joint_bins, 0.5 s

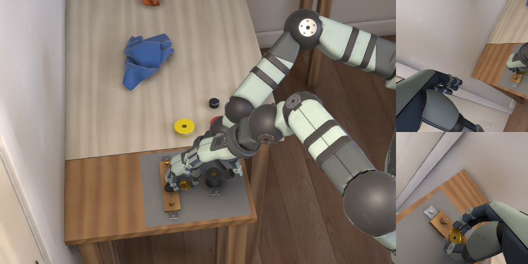R joints 110 6 49 86 34 10 -29, 584 3 59, 1 0 -100, 93 36 1, 23, tips 13 21 105, 20 56 105, 5 57 105, -9 35 51. L joints 157 26 53 114 59 -16 -6, 478 130 319, 0 0 -100, -100 0 0, 81, tips 13 10 103, 18 -89 104, 3 -89 105, -11 -90 102. Torso joints 715. Base. Camera 309 871 1327, 17 -63 -76, -97 -24 -2

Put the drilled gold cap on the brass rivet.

148 169 116 196 122 154 127 24 128 128 128 128 128 128 128 128 128 128 128 128 128 128 128 127 128 128 127 255 128 128 128 128 128 128 128 128 128 128 128 128 128 128 128 128
